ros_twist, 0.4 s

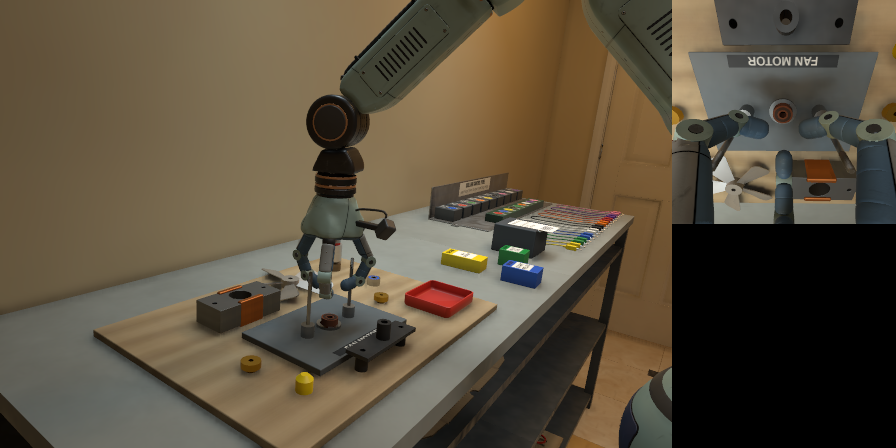R 470 145 79, -1 -1 -100, 49 87 -1, 33, tips 0 -25 132, 21 12 133, -21 12 133. Base. Camera 44 697 353, 59 -77 -24, -78 -62 7

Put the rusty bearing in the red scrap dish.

twist: {linear: {x: -0.003, y: -0.003, z: -0.037}, angular: {x: 0.01, y: 0.00, z: 0.00}}
gripper: {position: 0.034}
thumb: {thumb_x: 0.000, thumb_y: 0.000, thumb_z: 0.000}
index: {index_x: 0.000, index_y: 0.000, index_z: 0.000}
middle: {middle_x: 0.000, middle_y: 0.000, middle_z: 0.000}
cmd_vel: {linear: {x: 0.000, y: 0.000}, angular: {z: 0.000}}
